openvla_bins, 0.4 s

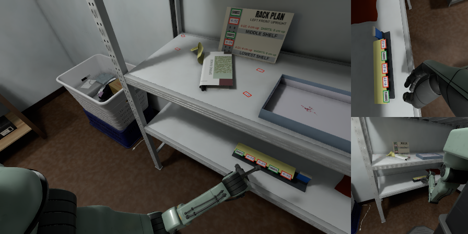R 312 258 869, 12 -34 93, 46 85 25, 13, tips 20 40 148, 30 72 150, 8 72 150, -13 48 80. Camera 962, -11 -66 -74

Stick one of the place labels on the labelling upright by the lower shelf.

149 129 150 164 145 186 28 128 128 128 128 128 128 128 128 128 128 128 128
